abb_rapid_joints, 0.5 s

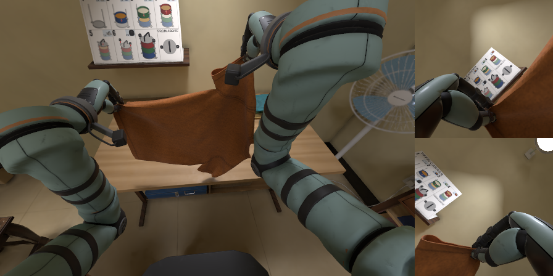R joints 68 3 -4 134 59 -164 84, 470 -120 1296, 66 0 -75, 75 0 66, 0, tips 14 32 105, 18 41 105, 4 40 106. L joints 42 4 0 144 41 -131 55, 471 183 1187, 63 -1 -77, -77 0 -63, 0, tips 12 -32 105, 19 -43 106, 2 -42 106. Torso joints 287. Base. Head -5 42. Camera 129 -7 1414, 68 -7 -73, -9 -100 1
T_ROB_R: MoveAbsJ [68.2,2.6,-4.4,133.9,59.0,-164.1,84.5], vmax, fine, tool0;
T_ROB_R: g_MoveTo 0.0;
T_ROB_R: Set_thumb [13.6,32.5,104.8];
T_ROB_R: Set_index [18.3,40.6,104.9];
T_ROB_R: Set_middle [3.9,39.6,106.2];
T_ROB_L: MoveAbsJ [42.2,4.4,0.2,144.4,40.7,-131.2,54.8], vmax, fine, tool0;
T_ROB_L: g_MoveTo 0.0;
T_ROB_L: Set_thumb [12.2,-31.6,104.5];
T_ROB_L: Set_index [19.0,-42.9,105.7];
T_ROB_L: Set_middle [2.3,-41.6,105.6];
Set_torso [286.6];
Set_base [0.0,0.0,0.0];
Set_head [-5.1,42.0];

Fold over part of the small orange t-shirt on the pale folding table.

T_ROB_R: MoveAbsJ [67.5,6.7,-6.1,132.5,58.6,-159.2,84.8], vmax, fine, tool0;
T_ROB_R: Set_thumb [13.8,45.1,100.3];
T_ROB_R: Set_index [17.3,34.6,102.5];
T_ROB_R: Set_middle [4.1,34.2,103.5];
T_ROB_L: MoveAbsJ [41.8,5.7,-0.1,142.5,39.9,-128.5,54.5], vmax, fine, tool0;
T_ROB_L: Set_thumb [15.3,-52.7,95.6];
T_ROB_L: Set_index [15.8,-27.0,98.3];
T_ROB_L: Set_middle [3.9,-33.9,101.3];
Set_base [-79.2,0.0,0.0];
